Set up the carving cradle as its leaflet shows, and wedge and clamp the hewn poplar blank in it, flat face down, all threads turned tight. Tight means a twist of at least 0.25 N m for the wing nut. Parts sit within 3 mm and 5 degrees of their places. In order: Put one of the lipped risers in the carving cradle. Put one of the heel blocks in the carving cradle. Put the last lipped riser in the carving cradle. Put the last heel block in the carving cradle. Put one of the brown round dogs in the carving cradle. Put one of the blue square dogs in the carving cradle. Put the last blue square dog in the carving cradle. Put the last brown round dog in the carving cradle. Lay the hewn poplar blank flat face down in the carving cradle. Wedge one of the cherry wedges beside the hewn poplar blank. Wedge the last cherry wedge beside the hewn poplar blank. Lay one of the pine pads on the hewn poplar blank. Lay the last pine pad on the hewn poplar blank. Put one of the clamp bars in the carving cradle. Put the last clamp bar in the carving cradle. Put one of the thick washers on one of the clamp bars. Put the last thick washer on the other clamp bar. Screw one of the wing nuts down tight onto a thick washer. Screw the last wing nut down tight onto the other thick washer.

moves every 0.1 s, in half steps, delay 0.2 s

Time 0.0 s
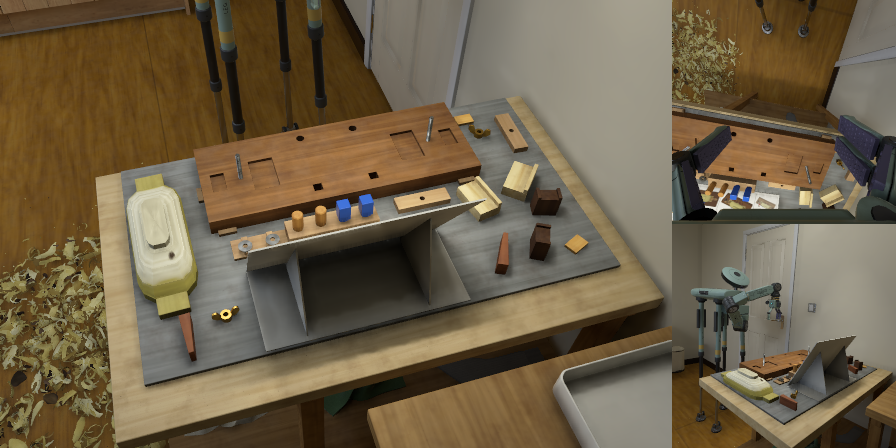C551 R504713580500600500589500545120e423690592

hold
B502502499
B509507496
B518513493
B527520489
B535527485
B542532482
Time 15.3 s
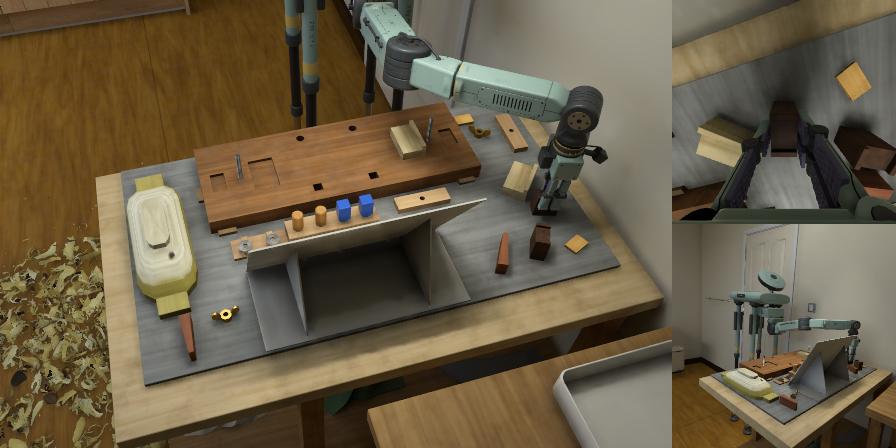C551 R617770481500600500498500400030e538714524

hold
hold
hold
R500478500
R499454503
R500420504500502500500
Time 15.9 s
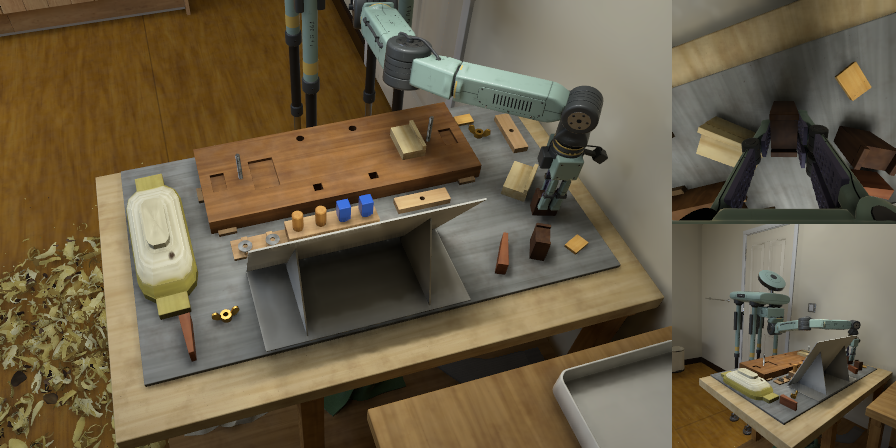C551 R617770481500600500498500400029e538714524

R499400507500504500500
R497386514500508500500
R493388525500512500500
R489412541500520500500
R485442556501528502500
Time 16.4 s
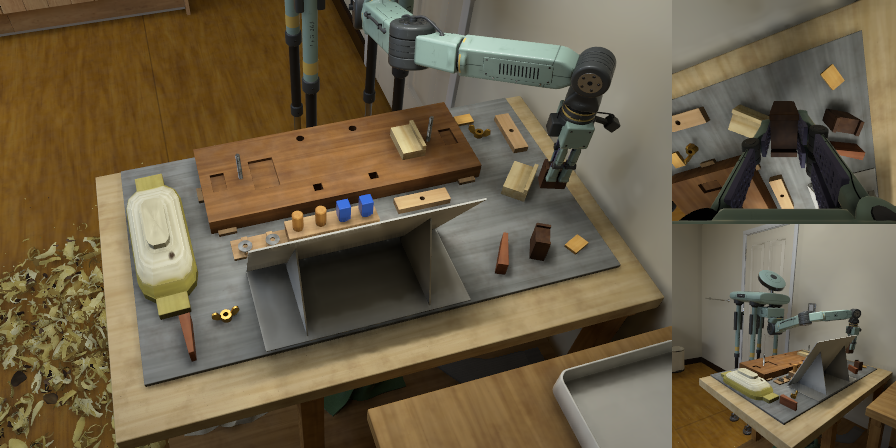C551 R617746483500600500494500400029e540705527

R477486573503538501500
R464518585503546501500e421492499
R442534590502556499500e401504496
R424534588502560499500e394516497
R411530581503562501500e390520503
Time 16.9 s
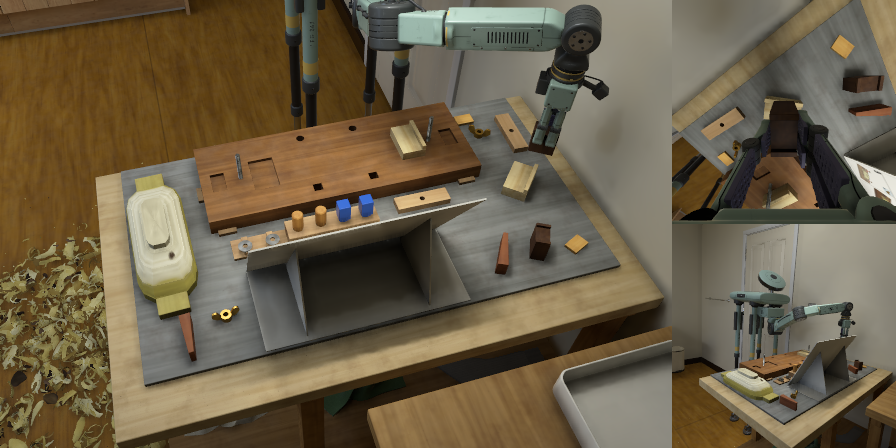C551 R610739501500600499463499407029e529696530

R404528575503562501500
R400528571504560500500e391518520
R396528568504560500500e392524526
R402530561503556501500e399516534
R410532555503552501500
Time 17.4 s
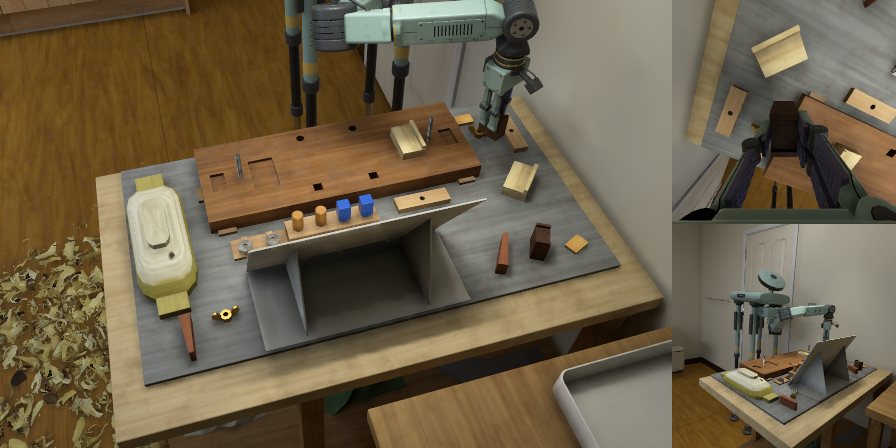C551 R587747521501600499420500440029e501699533

R430538545503540501500
R450542530503528501500
R474532515503516501500
R492516506
R500506500500500500500
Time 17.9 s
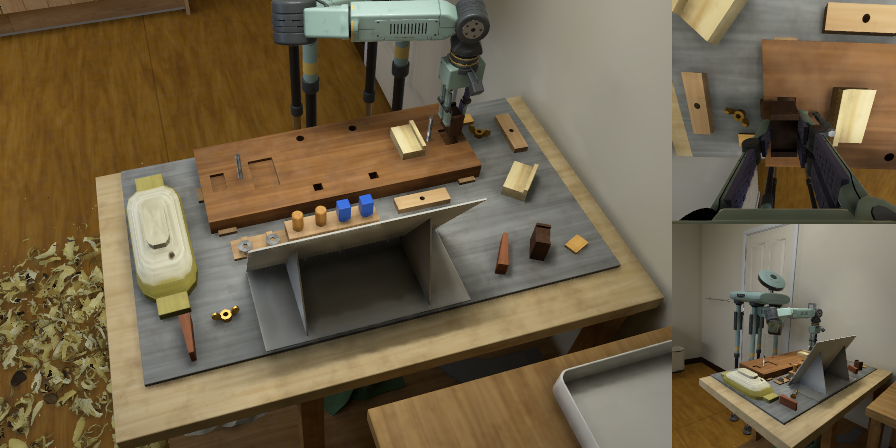C551 R568756532500600500404500472029e480701542

hold
R500500500
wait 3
R501502497
R500506496
R500508496
